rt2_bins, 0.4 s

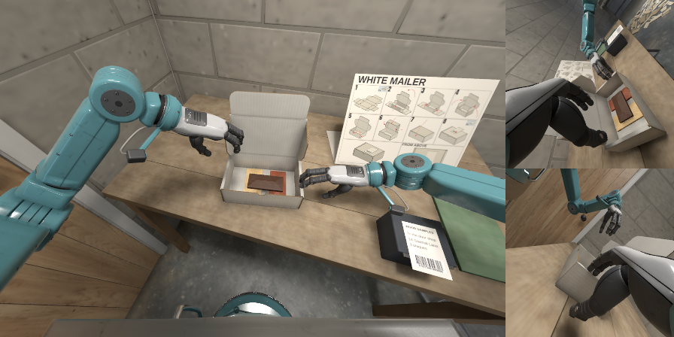R 437 -183 67, 11 49 -86, 16 85 50, 73, tips 15 3 124, 21 91 126, 4 91 125. L 469 77 201, 27 -13 -95, -9 98 -16, 56, tips 15 -11 124, 21 -83 126, 4 -83 125. Base. Head 0 52. Camera 156 0 520, 62 0 -78, 0 -100 0

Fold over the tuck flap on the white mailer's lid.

0 128 128 128 128 128 128 101 128 128 128 129 128 127 128 128 128 127 126 146 122 159 173 105 128 128 128 128 128 128 128 128 128 128 128 128 128 128
